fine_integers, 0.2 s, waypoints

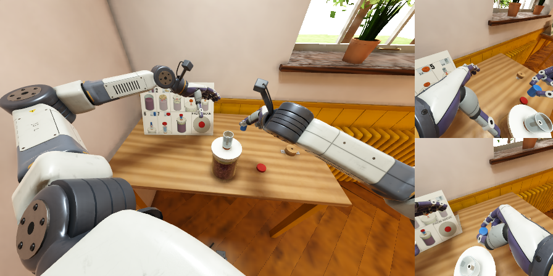R 535 175 262, 10 69 -72, 99 -13 0, 8, tips 15 31 124, 15 63 125, 7 45 63, -10 42 56, -22 42 51. L 542 331 260, 8 -63 -77, -99 -13 0, 96, tips 15 31 112, 21 -125 112, 4 -125 113, -12 -126 110, -29 -121 89. Base. Head 36 44. Camera 117 48 577, 58 42 -70, 58 -81 0
53509,17469,26245,-19015,-16632,-7751,817,1529,3096,12370,1536,6346,12495,670,4478,6316,-976,4248,5622,-2192,4188,5122,54232,33089,26006,19510,-17120,7066,9600,1505,3130,11182,2122,-12464,11172,387,-12471,11315,-1204,-12556,10957,-2946,-12074,8861,0,0,0,6208,7697

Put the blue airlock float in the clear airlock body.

48852,19107,29022,-18513,-17063,-7508,0,1621,4009,12146,1683,5361,12208,668,4484,6314,-989,4188,5645,-2143,4145,5165,54261,33104,25999,19514,-17123,7065,9600,1498,3173,11160,2102,-12479,11150,385,-12487,11309,-1198,-12568,10910,-2944,-12083,8856,16,10,4,6185,7688
